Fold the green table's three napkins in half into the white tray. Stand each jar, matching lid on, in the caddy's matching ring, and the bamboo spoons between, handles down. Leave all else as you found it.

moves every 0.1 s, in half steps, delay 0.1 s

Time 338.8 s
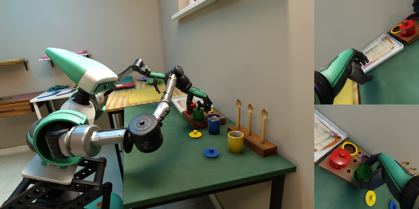C518 R542587460500600500599500516063t515508624i524585625m506586625r490541565l478539560e485570384 L503577537517598502402517489041t514481624i521425625m504425626r487425622l472423609e405569576

R497452494t500501500m500499500
R494448485
R488458472t500504500i500496500m500496500
R477478455t500505500m500498500
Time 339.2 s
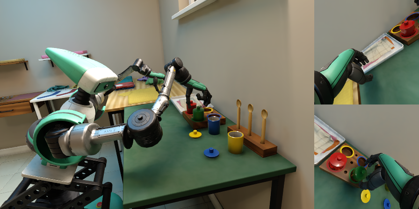C518 R541577458500600500599500516062t515508624i524585625m506585625r490540566l478539560e484566385 L503577537517598502402517489041t514481624i521425625m504425626r487425622l472423609e405569576

R469500444t500501500i500498500
R469508440t500504500i500496500m501495500
R471512442t500504500i500497500m500497500e483510440
R475520443t500501500i500499500m500499500
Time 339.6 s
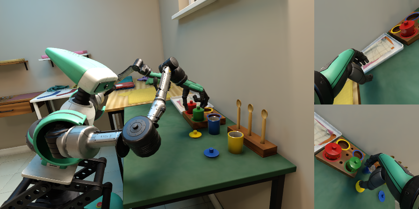C518 R535577447501600501599499516054t515512624i523581625m506581625r490540566l478539560e482567374 L503577537517598502402517489041t514481624i521425625m504425626r487425622l472423609e405569576

R482530450t500505500i500495500m500495500
R490538459
R494544471t500509500i500491500m500490500
R495546481t500503500i500499500m500498500
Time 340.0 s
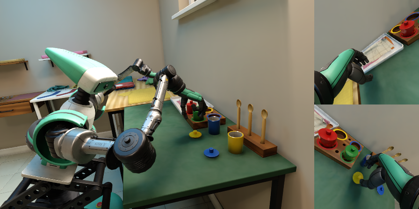C518 R532584437501600500599499516043t516517624i523576625m506576625r490540566l478539560e478572363 L503577537517598502402517489041t514481624i521425625m504425626r487425622l472423609e405569576

R498542488t500508499i500496500m500496499r500500498l501500498
R499530494t499502500i500497500m500496500r500500501l501500500
R500518498t499504500i500496500m500495500r500500501
Rt500499500i501500500m500500501l500500501
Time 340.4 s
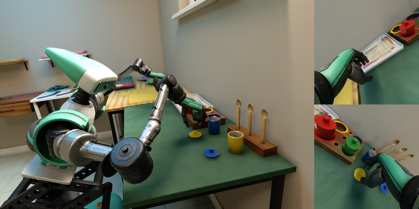C518 R531592435500600500599500516032t515523624i523571625m506570625r490540565l479539559e476576359 L503577537517598502402517489041t514481624i521425625m504425626r487425622l472423609e405569576

R500502500t501508499i500496500m500497499r500500499l500500499
Rt500501500i500499500m500499500r501500500l500500501
Rt500504500i499498500m500497499r500500499l501500500
R500502500t499499500i500499500m500499500r500500501l500500501
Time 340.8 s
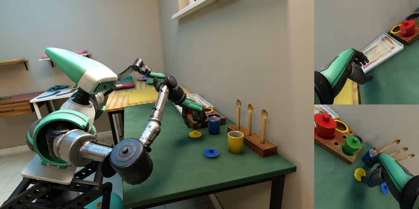C518 R532592435500600500599500516026t515527624i524568625m506568625r490540566l479539559e476577358 L503577537517598502402517489041t514481624i521425625m504425626r487425622l472423609e405569576

R500510500t500504499i500497499m500498499r499500500l500500499
R502518500t500499500i500499500m500500501l499500500
R502522500l501500500
R502522502t500499500m500501500l501500500
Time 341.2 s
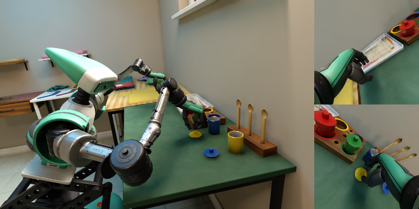C518 R532595435500600500599500516023t515528624i523567625m506567625r490540566l478539559e476577358 L503577537517598502402517489041t514481624i521425625m504425626r487425622l472423609e405569576

R500518502t500505499i500498500m500497499r501500499l501500499
R500514500t500500501i500499500m500500499r501500500l500501500
Rt500499501l500500501
Ri500501500m500501501r500500501l500500501
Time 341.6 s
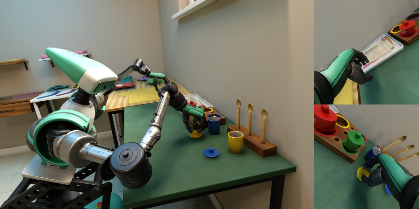C518 R532599435500600500599500516022t515529624i523566625m506566625r490540565l479539559e475579358 L503577537517598502402517489041t514481624i521425625m504425626r487425622l472423609e405569576

Rt500502500i500499500m500499501
Rt500503500i500496500m500496500
R500500500t500505499i500498500m500499499l500500499
Rt500501500m500498500
Rt500502500i500499500m500499500
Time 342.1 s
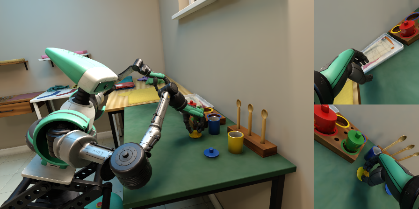C518 R532599435500600500599500516018t515530624i523564625m506564625r490540566l479539560e475579357 L503577537517598502402517489041t514481624i521425625m504425626r487425622l472423609e405569576

R498500500t501507498i500496499m500496499r500501498l500500499
Rt500503500i500496500m500497500r500501500l500500501
Rt500503500i500496500m500496500l500500501
Rt499496501i500497501m500501501r500500501
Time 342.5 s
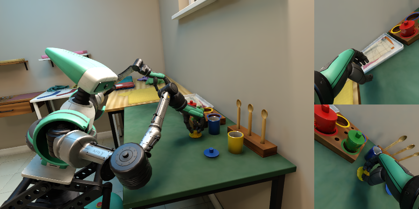C518 R532599435500600500599500516011t516535623i523561625m506562625r490541565l479539559e475580357 L503577537517598502402517489041t514481624i521425625m504425626r487425622l472423609e405569576

Ri500496500
R500500500i500495500
Ri500494500m500501500e500492498
Ri500495500
